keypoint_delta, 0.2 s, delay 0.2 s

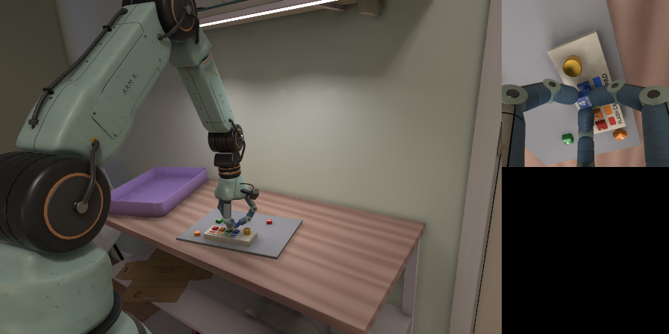R -75 425 841, 1 100 0, -97 1 -23, 15, tips 0 -17 133, 12 7 133, -14 9 134. Base. Camera 476, -2 29 96, 100 7 0

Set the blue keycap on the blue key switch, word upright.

R500506500486501496514500504t500505497i496499498m506495495
